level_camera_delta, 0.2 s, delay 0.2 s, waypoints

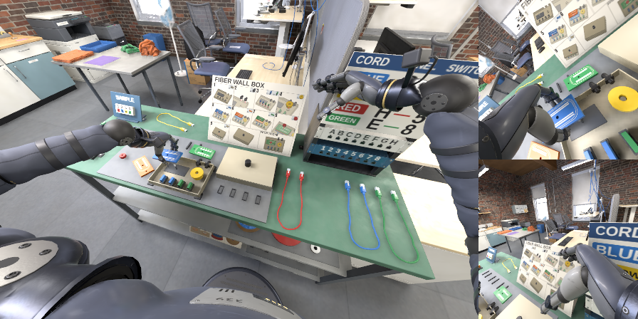R 225 230 422, -71 65 27, 9 -30 95, 96, tips 15 -12 123, 21 106 124, 4 106 125, -13 107 122, -28 104 102. L -286 480 440, 0 100 1, -29 0 -96, 53, tips 15 -13 124, 24 -82 125, 6 -80 125, -10 -42 59, -22 -41 53. Base. Camera 563, 0 76 65, 100 0 0

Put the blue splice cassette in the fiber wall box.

R500500499 L520500480500501500485t500494500i500500500m500505499r501501501l501500501 B500500499
